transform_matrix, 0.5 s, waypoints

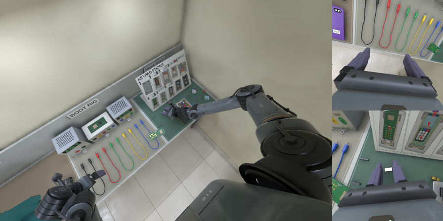R 506 -267 31, 68 26 -68, 35 -94 0, 30. L 370 269 227, 12 -10 -99, 9 -99 11, 94. Base. Head -40 66. Camera 206 -38 891, 31 -26 -91, -64 -77 0
right matrix: 0.639 0.350 0.684 0.506 0.240 -0.937 0.255 -0.267 0.730 0.001 -0.683 0.031; gripper: 0.030
left matrix: 0.988 0.086 0.124 0.370 0.099 -0.990 -0.101 0.269 0.114 0.112 -0.987 0.227; gripper: 0.094
base: 0.000 0.000 0.000
head: -0.693 1.150

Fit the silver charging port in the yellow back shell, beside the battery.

right matrix: 0.637 0.362 0.680 0.506 0.249 -0.932 0.262 -0.267 0.729 0.002 -0.684 0.022; gripper: 0.019
left matrix: 0.989 0.086 0.124 0.370 0.098 -0.990 -0.101 0.269 0.115 0.112 -0.987 0.228
head: -0.689 1.150
